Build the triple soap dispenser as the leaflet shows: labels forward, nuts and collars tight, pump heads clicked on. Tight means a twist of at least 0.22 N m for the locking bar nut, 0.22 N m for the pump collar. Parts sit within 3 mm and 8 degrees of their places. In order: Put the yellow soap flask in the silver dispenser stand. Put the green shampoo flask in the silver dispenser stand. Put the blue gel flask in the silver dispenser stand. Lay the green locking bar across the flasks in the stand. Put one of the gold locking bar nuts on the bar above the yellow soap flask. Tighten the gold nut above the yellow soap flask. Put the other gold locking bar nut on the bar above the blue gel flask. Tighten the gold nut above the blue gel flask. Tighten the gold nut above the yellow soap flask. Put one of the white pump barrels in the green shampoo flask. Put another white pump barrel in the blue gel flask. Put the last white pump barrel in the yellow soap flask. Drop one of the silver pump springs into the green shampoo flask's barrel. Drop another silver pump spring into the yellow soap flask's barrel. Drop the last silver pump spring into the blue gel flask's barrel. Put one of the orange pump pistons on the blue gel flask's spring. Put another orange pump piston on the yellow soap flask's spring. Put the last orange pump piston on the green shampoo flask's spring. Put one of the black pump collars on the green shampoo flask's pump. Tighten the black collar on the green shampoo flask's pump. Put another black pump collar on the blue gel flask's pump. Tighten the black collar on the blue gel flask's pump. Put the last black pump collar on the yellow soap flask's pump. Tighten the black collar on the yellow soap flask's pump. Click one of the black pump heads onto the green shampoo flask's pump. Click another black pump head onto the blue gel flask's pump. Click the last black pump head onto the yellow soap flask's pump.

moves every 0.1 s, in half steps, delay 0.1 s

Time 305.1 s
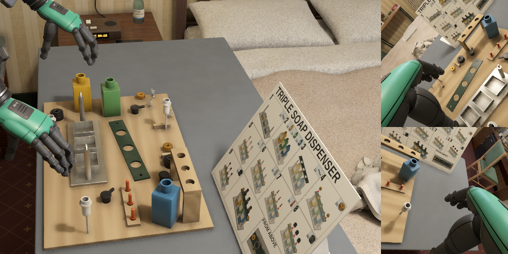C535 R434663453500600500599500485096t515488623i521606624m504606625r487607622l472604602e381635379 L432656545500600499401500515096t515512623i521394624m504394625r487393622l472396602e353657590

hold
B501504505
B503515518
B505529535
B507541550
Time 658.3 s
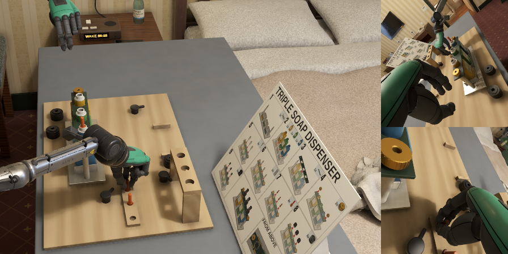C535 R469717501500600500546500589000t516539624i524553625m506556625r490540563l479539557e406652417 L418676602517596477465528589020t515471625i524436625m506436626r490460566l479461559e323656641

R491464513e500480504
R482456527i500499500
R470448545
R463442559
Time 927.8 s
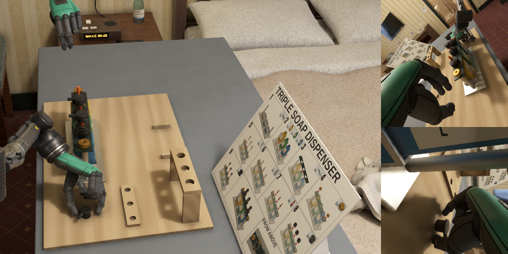C535 R448721482510576436599499513024t514520624i515574626m506544572r490541563l479539559e414653430 L418676603517596476465529589020t515471624i524436626m506436626r490460566l478461560e324659641

Ri500499500r500500502
hold
Rr500499501
R498494504r500499501
R497488505
R497478510t500501500
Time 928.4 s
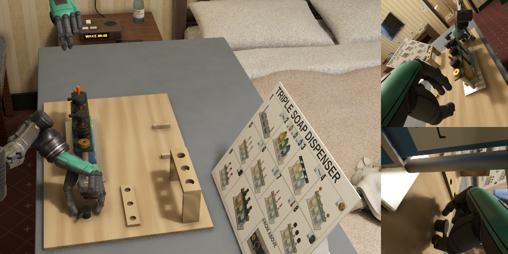C535 R448720482510576436599499513023t515520624i515573626m506543574r490540566l479539559e414653430 L419676603517596476465529589020t515471624i524436626m506436626r490460566l478461560e324659641

R498468513t500502500
R496464516
R496462516t500501500
R497466514
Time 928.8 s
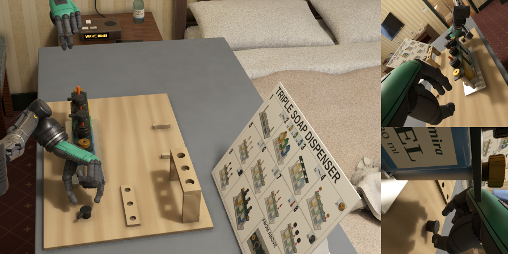C535 R448714485510576436599499514022t515521624i515573626m506543574r490540566l479539559e414651431 L418676603517596476465529589020t515471624i524436626m506436626r490460566l478461560e324659641

R499474511
R499486506
hold
hold
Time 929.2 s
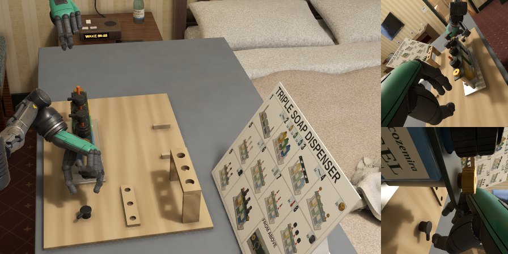C535 R447709487510576436599499513022t515521624i515573626m506543574r490540566l479539559e414649433 L418676603517596476465529589020t515471624i524436626m506436626r490460566l478461560e324659641

hold
Rt500499500i500502500m500500501
Rt500491502i501511502m499500513
Rt500479501i503521501m498516536
Rt500472499i507526499m498547547
Rt500476497i506520497m500559534
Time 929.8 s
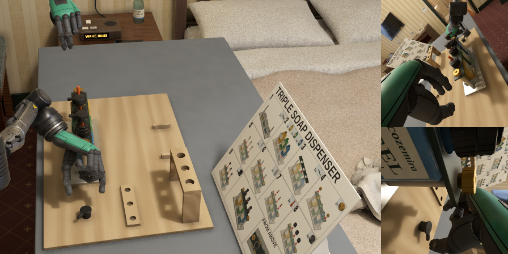C535 R447709487510576436599499513048t515507626i517590627m505550602r490540566l479539559e414649433 L418676603517596476465529589020t515471624i524436626m506436626r490460566l478461560e324659641

Ri505511497m502540512
Rm502522501
hold
Ri501502500m500501500
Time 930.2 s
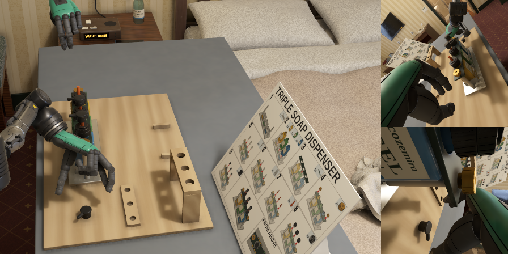C535 R447709487510576436599499513096t515488623i523602626m506604626r490540566l479539559e414649433 L418676603517596476465529589020t515471624i524436626m506436626r490460566l478461560e324659641

R500498500501496498500t500506502i501497500m500490500
R498498499504490497500t500511502i500490500m500489500
R496500495507478499500t500511501i500489500m500489500
R495500493511466501500t500511500i500490500m500489500e470496444
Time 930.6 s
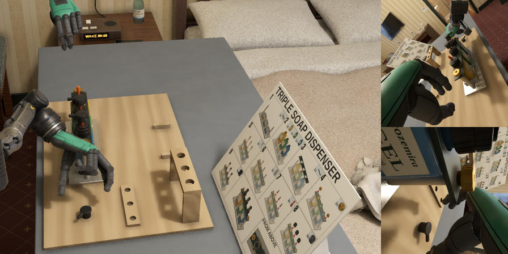C535 R447709487514577438598498519084t515496625i523594626m506595626r490540566l479539559e414649431 L419676603517596476465529589020t515471624i524436626m506436626r490460566l478461560e324659641

R495500488515454501500t500509500i500490500m500488500e451500416
R496500487520446501500t500510500i500489500m500488500e431514395
R494500486521440504500t500510500i500490500m500488500e412528387
R494500486520438506500t500509500i500489500m500495500e397536393
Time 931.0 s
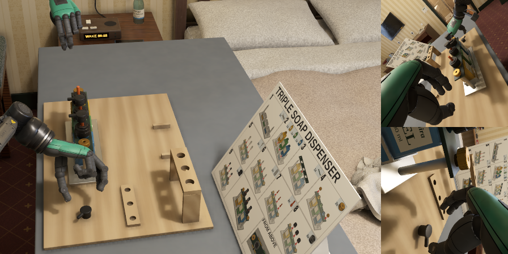C535 R447710486532583455586495551057t515508625i524581626m506580626r490540566l479539559e404650415 L418676603517596476465529589020t515471624i524436626m506436626r490460566l478461560e324659641

R498498486519438507500t500509500i500495500m500494500
R499498484520438510500t500500499m500499500
R499504484518438514500t500503499i500496499m500494499r500500499l500500499
R503500486516440513500t500502500i500498500m500498500r499500500l501500500
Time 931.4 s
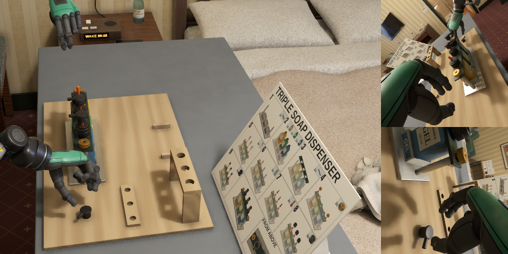C535 R446710484540590483556491583044t515516624i524574626m506574626r490540566l479539559e383657396 L418676602517596476465529589020t515471624i524436626m506436626r490460566l478461560e324658641

R505500487515442514500t500505500i500499500
R507500486512444515500t500501500r500500501l500500501
R507498486512444515500t500505499i500498499m500498499r500500499l500500499
R508500488511440519500t500502500i500500499m500501500r501500500l500501500
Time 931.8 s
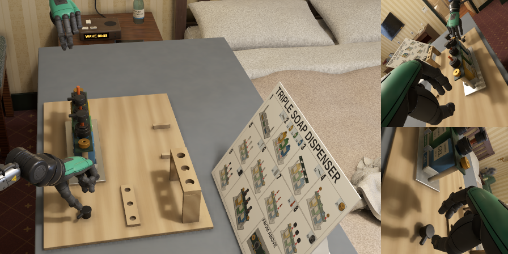C535 R447711482533594506519487597038t515519624i524572626m506572626r490540566l479539560e375660391 L418676603517596476465529589020t515471624i524436626m506436626r490460566l478461560e324658641

R507500490508438520500i500501500l501500500
R508498493507436522500r500500501l500500501
R508500493504436522500e577480547
R509500496502438523500e584480559
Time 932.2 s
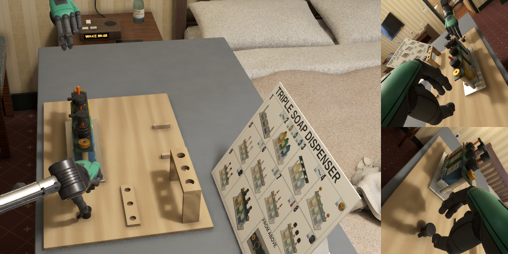C535 R448711480513597522477481595037t515521624i524573625m506573626r490540566l479539560e383658396 L418676602517596476465529589020t515471624i524436626m506436626r490460566l478461560e324658641

R508498497498440521500e582486567
R505498498497446519500
R503498499497456514500
R503502499496470512500
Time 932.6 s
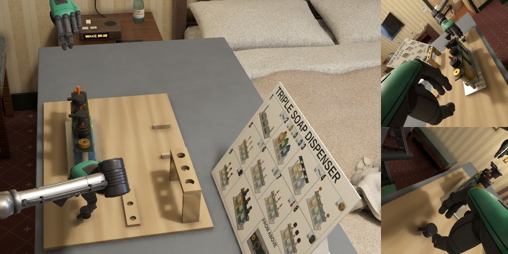C535 R448711479490597522444476579037t515521624i524573625m506573626r490540566l478539560e399655408 L419676603517596476465529589020t515471624i524436626m506436626r490460566l478461560e324658641

R503500499496480507500
hold
hold
hold
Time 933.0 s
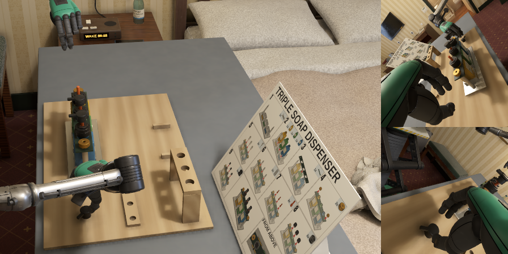C535 R448711479483597519435475572037t515521624i524573625m506573626r490540566l478539560e405656415 L419676603517596476465529589020t515471624i524436626m506436626r490460566l478461560e324658641

R500508500t500501500m500499500
R500518500500498500500t500505499i500498500m500497499r500500499l501500499
R500528500t500501500m500498500l501500500
R498532499t500503500m500498500l500500499
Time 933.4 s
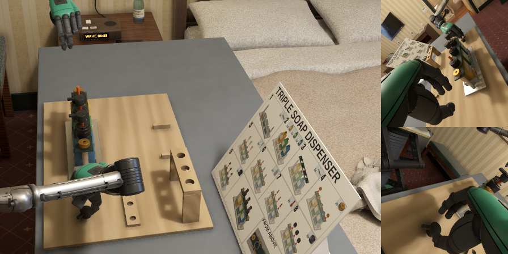C535 R448714479483597518435475571033t515524624i524572625m506571625r490540566l479539560e405657415 L418676603517596476465529589020t515471624i524436626m506436626r490460566l478461560e324658641

R498528499t500499500m501500500l500500501
R500518500t500499500l500500501
Rm500501500r500500501l501500500
hold
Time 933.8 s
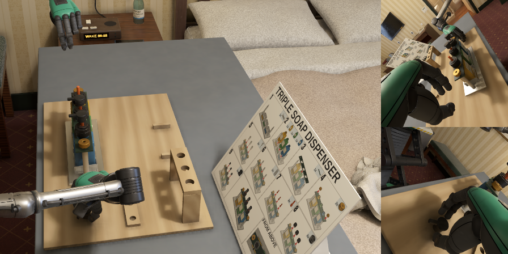C535 R448719479483597518435475571032t515523624i524571625m507570625r490540566l479539560e406659416 L419676602517596476465529589020t515471624i524436626m506436626r490460566l478461560e324658641

Rt500502500i500498500m500497500
Rt500504500i500495500m500495500
Rm500495500
Rt500503500i500495500m500495500
Rt500503500i500495500m500495500
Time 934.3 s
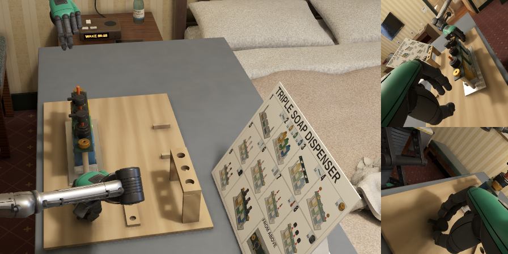C535 R448719479483597518435475571025t515526624i524566625m506566625r490540566l479539560e406659416 L418676603517596476465529589020t515471624i524436626m506436626r490460566l478461560e324658641

Rt500503500i500495500m500495500
Rt500499500i500495500m500501500
Rt499500500i500499500m500499499
Rt500506499i500498499m500496498r500500499l500500499
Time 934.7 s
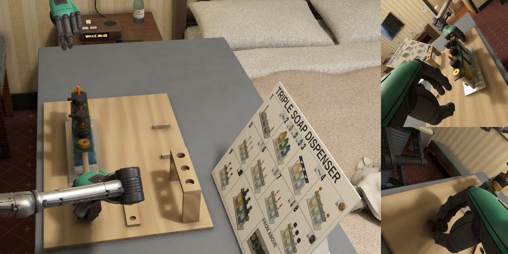C535 R448719479483597518435475571022t515526624i524561626m506564626r490540566l479539560e406659416 L418676603517596476465529589020t515471624i524436626m506436626r490460566l478461560e324658641

Rt501511497i499497498m500494498r500500497l500500497
Rt501510498i499497499
Ri499497499r500500497l501500497
Rr500500497
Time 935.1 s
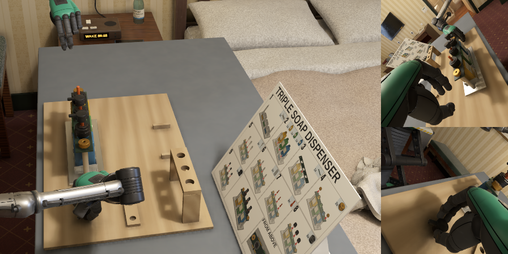C535 R448719479483597518435475571018t515529624i523561625m507563625r490540564l479539557e406659416 L419676603517596476465529589020t515471624i524436626m506436626r490460566l478461560e324658641

Rr500500497l500500498
Rr500500497l500500498
hold
Rr500501497l500501498
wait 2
Rm499494498r499501499l500501498
hold
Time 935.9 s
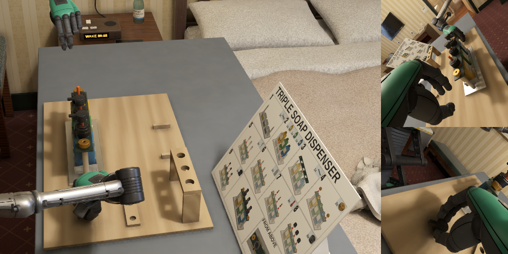C535 R448719479483597518435475571018t515529624i523561625m507563625r490540558l479540553e406659416 L419676603517596476465529589020t515471624i524436626m506436626r490460566l478461560e324658641

hold
Rr500501499l500501499
hold
hold
R500494500t500509498i500496499r500502499
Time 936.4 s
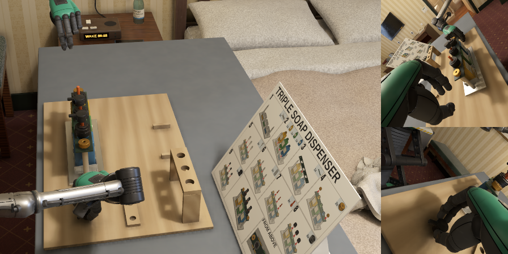C535 R448719479483597518435475571018t515529624i523561625m506562625r490542556l478542551e406659416 L418676603517596476465529589020t515471624i524436626m506436626r490460566l478461560e324658641

R500490500
R500490500t500510498
Ri499496499
hold
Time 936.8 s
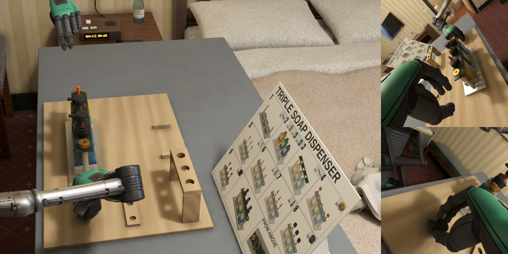C535 R448718479483597518435475571018t515529624i524561625m506563625r490543556l478542550e406659416 L418676603517596476465529589020t515471624i524436626m506436626r490460566l478461560e324658641

Rt501510497m500494498
hold
R499490502t501511497m500493498
R498478504
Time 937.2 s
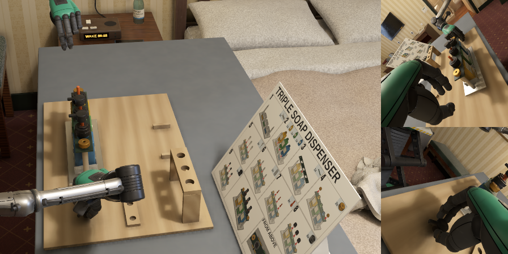C535 R448717479483597518435475571018t515529624i524561625m506563625r490543555l478542550e406659416 L419676603517596476465529589020t515471624i524436626m506436626r490460566l478461560e324658641

R496462512498504499500
R494448524500506500500
R491434540500510500500
R489426553502514501500t500511497i499495499m500493497
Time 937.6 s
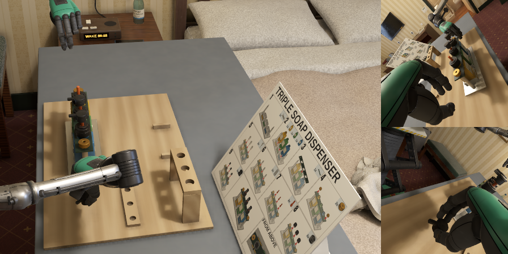C535 R448709482484597519437475574017t516529624i524561625m506563626r490543555l478542550e405657415 L418676602517596476465529589020t515471624i524436626m506436626r490460566l478461560e324658641

R487422561502518501500
R486422567502520501500i499495498
R486422571502520501500e504488506
R485424573502520501500
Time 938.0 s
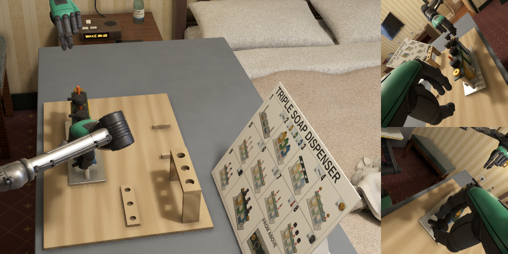C535 R445692496486597521447475581017t515529624i524561625m506563626r490543555l478542550e405652415 L418676602517596476465529589020t515471624i524436626m506436626r490460566l478461560e324658641

R485428573502522501500
R483432577502522501500e506484514
R480444582502524501500
R480458587504526500500
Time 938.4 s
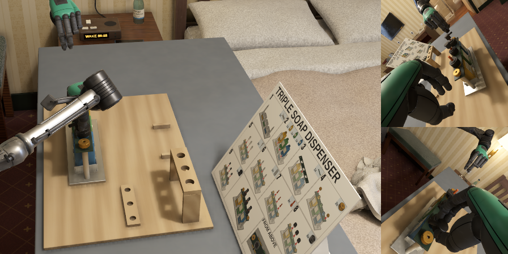C535 R442677512489597524461474588017t515529624i524561625m506563626r490543555l478542550e406649418 L418676603517596476465529589020t515471624i524436626m506436626r490460566l478461560e324659641

R479474593504526500500
R479486597503528499500e513474531
R479494602503530499500e510466537
R479502602503530499500e509460543
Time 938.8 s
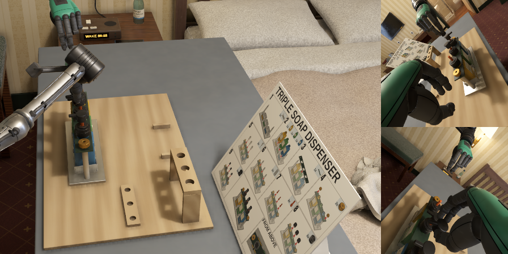C535 R438672532494596527479473594017t515529624i524561625m506562626r490543555l478542550e409644424 L419676602517596476465529589020t515471624i524436626m506436626r490460566l478461560e324659641

R478508599503528499500
R479514593503526499500
R484520575504522497500
R488522554504518497500
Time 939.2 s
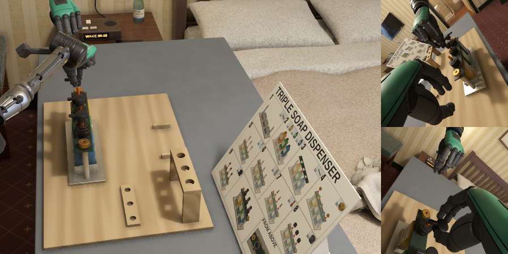C535 R434674553499596529498471596017t515529624i524561625m506562626r490543556l478542550e412636435 L418676603517596476465529589020t515471624i524436626m506436626r490460566l478461560e324659641

R494520533e497474528
R498516517501506498500e498484517
R500510504
hold
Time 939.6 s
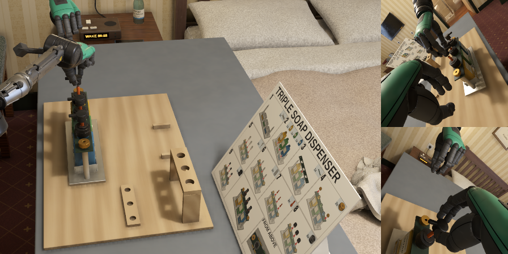C535 R433678560502595530504470595017t515529624i524561625m506562626r490543556l478542550e412632441 L418676603517596476465529589020t515471624i524436626m506436626r490460566l478461560e324659641

Ri499496499m500492496
R500500500
hold
R500504500504500497500
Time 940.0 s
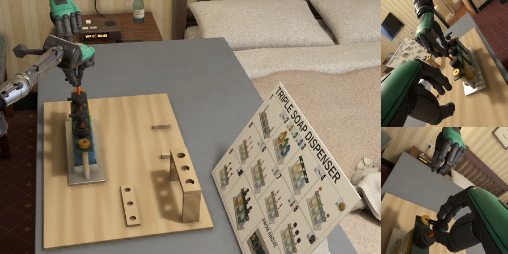C535 R433678560502595530504470595017t515529624i523561625m506562625r490543556l478542550e412632441 L419676603517596476465529589020t515471624i524436626m506436626r490460566l478461560e324659641

R501508498506500496500
R501510498
R501512498
hold
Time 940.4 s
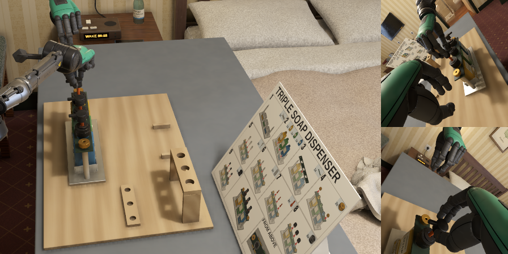C535 R433680560504595532504467594017t515529624i523561625m506562625r490543556l478542550e412633440 L419676602517596476465529589020t515471624i524436626m506436626r490460566l478461560e324659641

R500504500
hold
hold
R500504500501500503500
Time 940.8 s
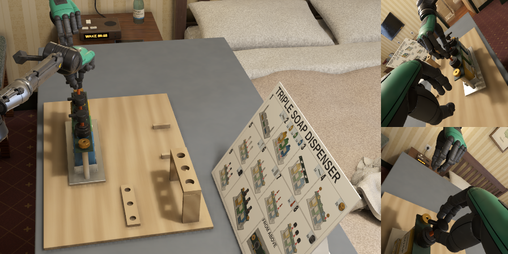C535 R433680560504595532504467594017t515529624i523561625m506562625r490543556l478542550e412633440 L418676603517596476465529589020t515471624i524436626m506436626r490460566l478461560e324659641

R502508501501502507500t500517495i499493498m500490496l500500501
R503510499t500519493i499492497m500489495
R500512500
R500512500t501519494m499488495
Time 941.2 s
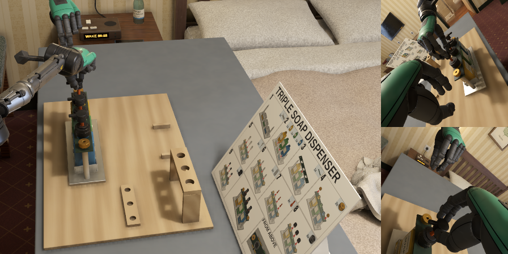C535 R433681560502594533506467594016t515530623i524560625m507563625r490544556l478542551e412634440 L418676602517596476465529589020t515471624i524436626m506436626r490460566l478461560e324659641

R500512500i498492498m499487495
R500512500t502518495l501500500
hold
hold
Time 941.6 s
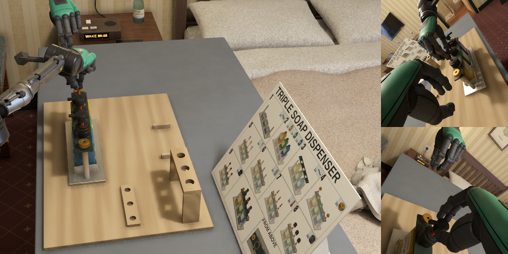C535 R433681560502594533506467594016t515531623i523561625m506563625r490544556l478542551e413635440 L418676602517596476465529589020t515471624i524436626m506436626r490460566l478461560e324659641

R500514500497498501500
R502516501
R502520501i499490496
R502522501
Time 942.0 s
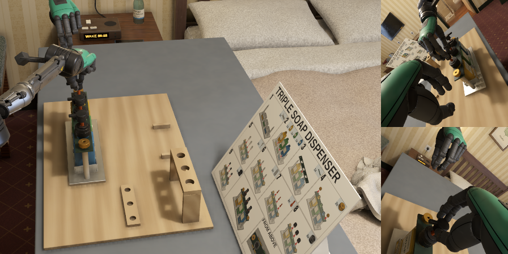C535 R433682560501594533505467594016t515531624i523561625m506563625r490544556l478542551e413635440 L418676602517596476465529589020t515471624i524436626m506436626r490460566l478461560e324659641

R500514500499500502500
hold
R500510500
R502508501
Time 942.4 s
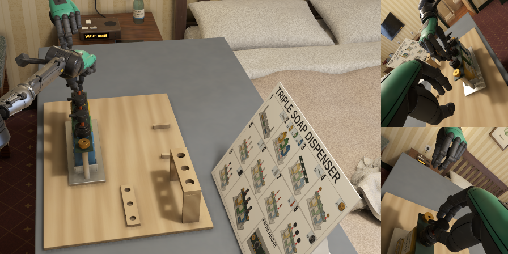C535 R433682560501594533505467594016t515531624i524560625m506563625r490544556l478542551e413635440 L418676602517596476465529589020t515471624i524436626m506436626r490460566l478461560e324659641

hold
R500508500
hold
hold
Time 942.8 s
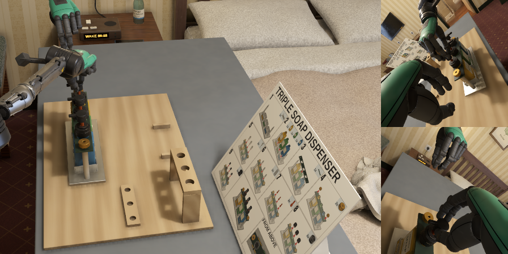C535 R433682560501595533505467594016t515530624i524560625m506563625r490544556l478542551e413635440 L418676602517596476465529589020t515471624i524436626m506436626r490460566l478461560e324659641

R502500501500500500500
hold
Rt503519494i498492498
hold
